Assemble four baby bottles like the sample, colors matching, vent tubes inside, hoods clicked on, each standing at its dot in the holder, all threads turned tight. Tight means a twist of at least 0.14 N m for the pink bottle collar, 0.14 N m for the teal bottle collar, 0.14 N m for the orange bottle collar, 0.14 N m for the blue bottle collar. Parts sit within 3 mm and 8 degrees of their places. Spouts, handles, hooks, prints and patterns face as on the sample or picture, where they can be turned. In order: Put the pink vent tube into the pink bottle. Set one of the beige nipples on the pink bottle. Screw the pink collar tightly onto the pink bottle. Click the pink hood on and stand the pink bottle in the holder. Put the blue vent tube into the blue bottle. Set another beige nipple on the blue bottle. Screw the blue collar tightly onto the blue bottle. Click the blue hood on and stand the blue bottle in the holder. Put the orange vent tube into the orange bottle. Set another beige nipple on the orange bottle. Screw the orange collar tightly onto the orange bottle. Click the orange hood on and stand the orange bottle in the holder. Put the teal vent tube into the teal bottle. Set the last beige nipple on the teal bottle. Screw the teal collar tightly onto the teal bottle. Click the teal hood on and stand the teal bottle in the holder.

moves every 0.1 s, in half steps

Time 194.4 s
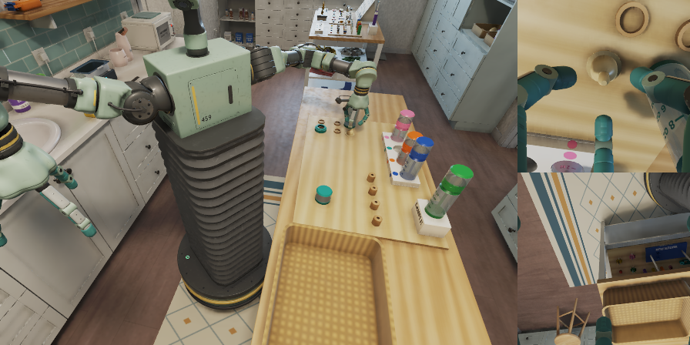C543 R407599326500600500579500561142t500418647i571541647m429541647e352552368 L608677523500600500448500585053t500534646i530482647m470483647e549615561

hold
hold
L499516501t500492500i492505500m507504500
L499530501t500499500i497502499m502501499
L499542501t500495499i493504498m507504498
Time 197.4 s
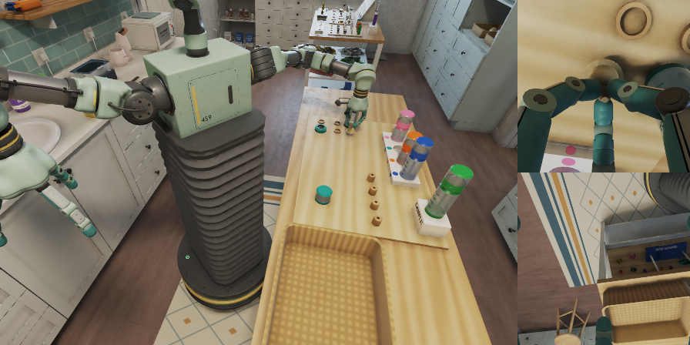C543 R407599326500600500579500561142t500418647i571541647m429541647e352552368 L608678523500600500448500585007t500512646i509494646m490494646e549615561

L499376501500494500500e506458506
L500368506500494500500e507454504
L503370517501494501500e507448504
L507376535501494501500
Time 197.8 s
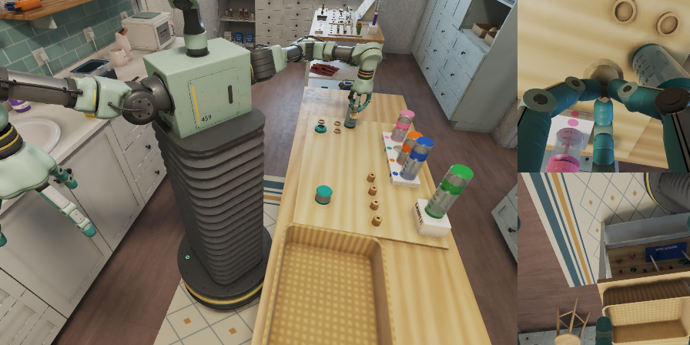C543 R407599326500600500579500561142t500418647i571541647m429541647e352552368 L608656524501600500445500584007t500512646i509494646m490494646e550607562

L514400562501492501500
L522434591500492500500
L523476598
L519514585500496500500
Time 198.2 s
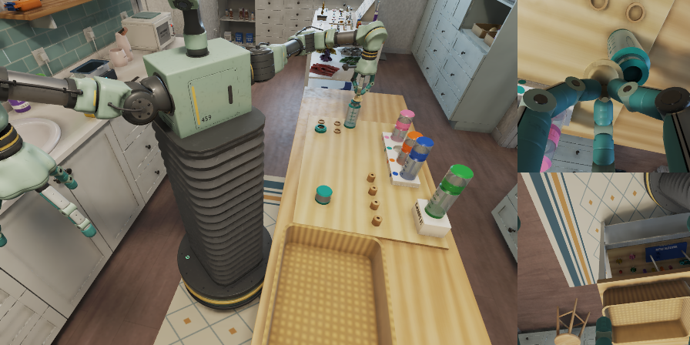C543 R407599326500600500579500561142t500418647i571541647m429541647e352552368 L610643533500600500442500582007t500512646i509494646m490494646e548600563

L511528557
L505524528500498500500
L503512511
hold
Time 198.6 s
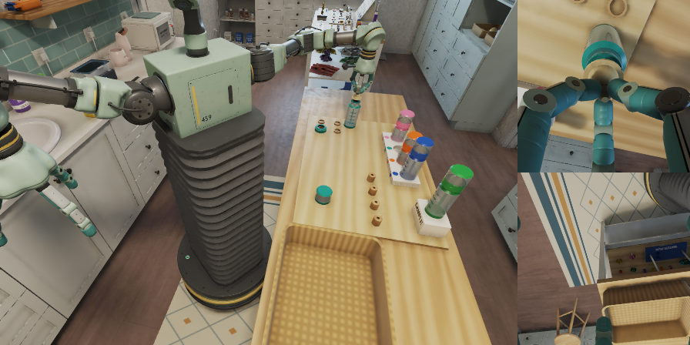C543 R407599326500600500579500561142t500418647i571541647m429541647e352552368 L613647543500600500441500581007t500512646i509494646m490494646e547601564

hold
hold
L499510501i491504495m509507494
L499518501
L499522501
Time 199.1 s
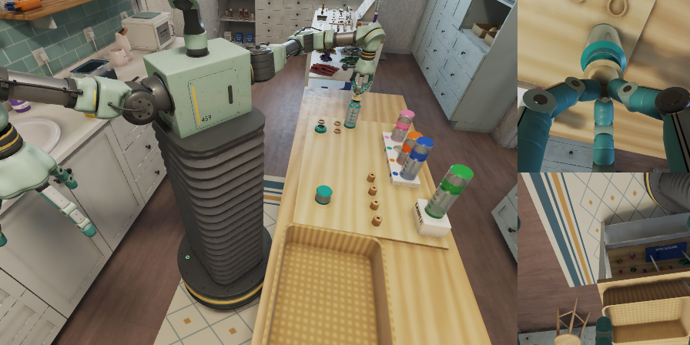C543 R407599326500600500579500561142t500418647i571541647m429541647e352552368 L613648543500600500441500581007t500512646i509494646m490494646e547601564

L499520501
hold
hold
hold
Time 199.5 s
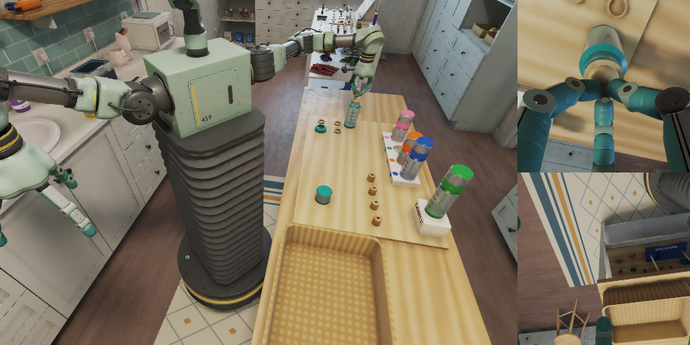C543 R407599326500600500579500561142t500418647i571541647m429541647e352552368 L613650543500600500441500581007t500512646i509494646m490494646e547602564

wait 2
Lt500496498i496502498m505503497
L500500500t500501500i499500500m501500500
Lt500502500i501499500m499499500
L500498500t500503500i502499500m498499500
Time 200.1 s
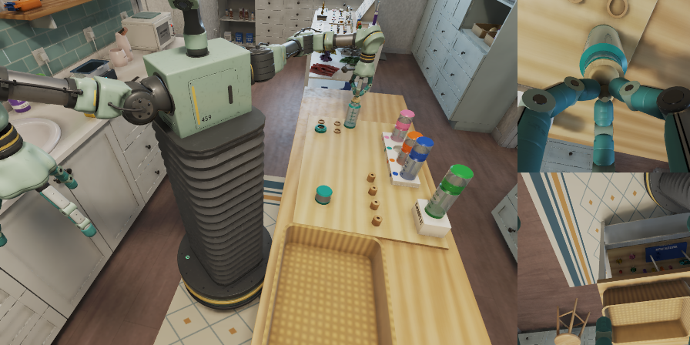C543 R407599326500600500579500561142t500418647i571541647m429541647e352552368 L613650543500600500441500581011t500514646i510493646m488493646e547602564

L499486501t500503500i503498500m497498500
L496476496t500508500i508496500m493496500e504492499
L482484479500498500500t500516500i515492500m486492500e499500501
L467506454500496500500t500522500i521488500m480488500e490520504
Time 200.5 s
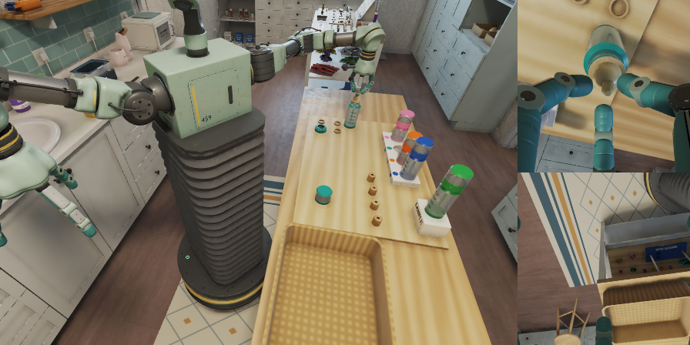C543 R407599326500600500579500561142t500418647i571541647m429541647e352552368 L612647542500600500441500580025t500522646i517490646m483490646e547601564

L448538433500492500500t500520501i519489501m481489501
L437564422500490500500t500513500
L426584427500488500500i507496500
L416594440500488500500
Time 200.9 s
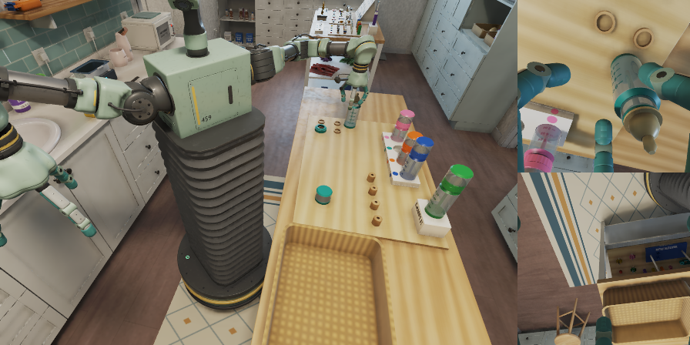C543 R407599326500600500579500561142t500418647i571541647m429541647e352552368 L602657529500600501436500577067t500542646i535479647m464479647e544608565

L407600468499488501500e438570516
L400600492499488501500
L398596519497488500500e399552529
L399588534497488500500e392526533
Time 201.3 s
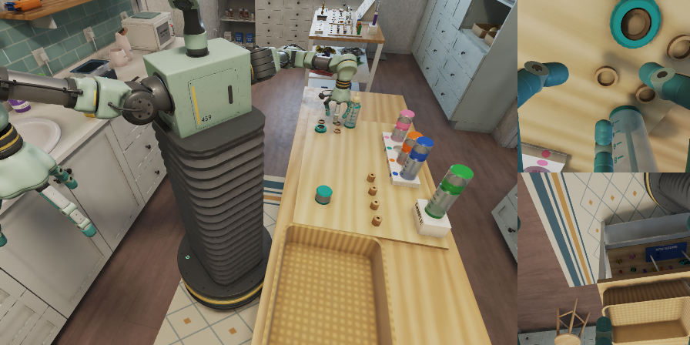C543 R407599326500600500579500561142t500418647i571541647m429541647e352552368 L586673528500600500431500572068t500542646i536479646m464479647e532619568

L412574542500490500500e402504532
L429558536500492500500e422496523
L456538524e452494514
hold
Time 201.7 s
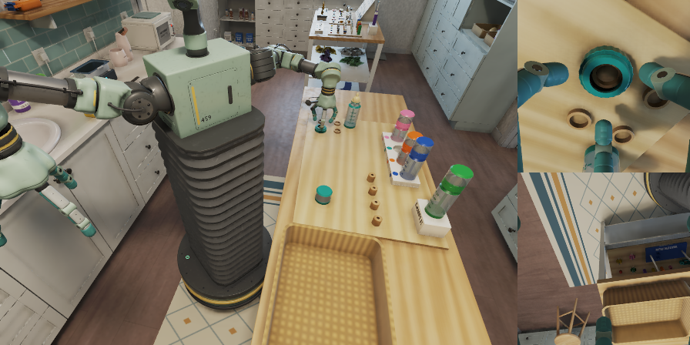C543 R407599326500600500579500561142t500418647i571541647m429541647e352552368 L575681533500600500428500569068t500542646i536479646m464479647e518620573

hold
hold
hold
L499518501
L500536500e501506499
